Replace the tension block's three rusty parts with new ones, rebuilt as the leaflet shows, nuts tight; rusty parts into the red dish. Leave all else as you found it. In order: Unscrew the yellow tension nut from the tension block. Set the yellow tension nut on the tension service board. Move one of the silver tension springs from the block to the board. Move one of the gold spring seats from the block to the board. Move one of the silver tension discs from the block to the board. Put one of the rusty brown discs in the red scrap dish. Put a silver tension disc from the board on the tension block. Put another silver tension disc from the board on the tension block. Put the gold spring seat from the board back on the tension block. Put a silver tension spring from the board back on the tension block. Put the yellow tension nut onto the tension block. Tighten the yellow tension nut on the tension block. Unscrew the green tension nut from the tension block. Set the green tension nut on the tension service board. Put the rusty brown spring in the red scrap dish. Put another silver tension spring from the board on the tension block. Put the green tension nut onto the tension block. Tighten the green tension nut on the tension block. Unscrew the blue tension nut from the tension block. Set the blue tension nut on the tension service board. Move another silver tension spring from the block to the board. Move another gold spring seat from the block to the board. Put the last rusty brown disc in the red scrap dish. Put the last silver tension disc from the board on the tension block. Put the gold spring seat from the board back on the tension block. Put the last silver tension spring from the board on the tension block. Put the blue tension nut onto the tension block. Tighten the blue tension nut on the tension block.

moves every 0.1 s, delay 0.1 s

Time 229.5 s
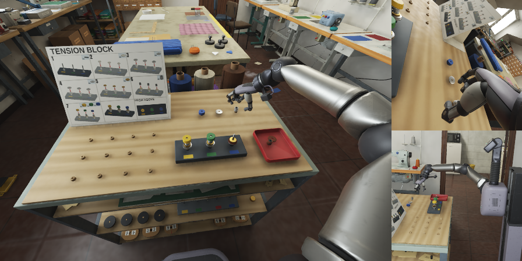C547 R539597368497600497418499557026t513511592i513564591m505536562r492534555e585553289 E493547

R483494441497487502500t500503500i500497500
R484496445497487501500t500501499i501495499m500500499r500500499
R485497451497487501500t500501500i500498500m500501500r500500501
R487499459496487501500
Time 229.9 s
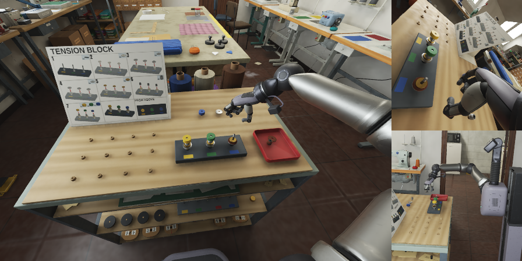C547 R533596349497600494410500544020t513516591i514559591m505536562r492534555e593554279 E493547

R490501467496487501500t500499500i500501500m500500501r500500501
R492502476497489501500t500501500i500501500
R495503484498492500500
R496502491499495500500
